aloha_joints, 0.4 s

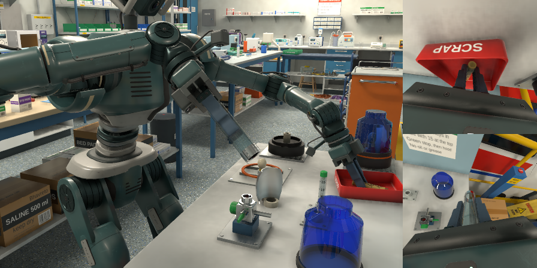R joints 100 59 -84 122 -123 77 -148, 529 -232 266, 76 -1 -65, 35 -83 43, 29. L joints 64 50 -74 90 -131 63 -130, 603 293 20, 53 5 -84, -9 100 0, 15. Torso joints 382. Base. Camera 875 -748 433, -60 75 -27, 78 62 0
[1.114, 0.866, -1.297, 1.562, -2.288, 1.094, -2.263, 0.13, 1.743, 1.037, -1.475, 2.126, -2.146, 1.347, -2.584, 0.26, 0.382, 0.000, 0.000, 0.000]

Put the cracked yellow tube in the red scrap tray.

[1.113, 0.866, -1.297, 1.562, -2.288, 1.094, -2.263, 0.26, 1.743, 1.038, -1.474, 2.126, -2.146, 1.347, -2.584, 0.20, 0.382, 0.000, 0.000, 0.000]
